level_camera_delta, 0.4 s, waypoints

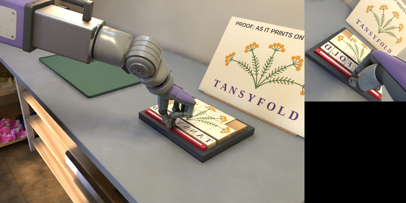R 57 399 647, -4 100 -3, 79 5 61, 0, tips 16 41 123, 17 57 121, 6 37 87, -9 31 78, -18 32 70. Base. Camera 443, 1 46 89, 100 -2 0

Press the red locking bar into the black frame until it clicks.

R502477497499500502500t499499499i500501500m501498496r500499496l501499497 B500500500
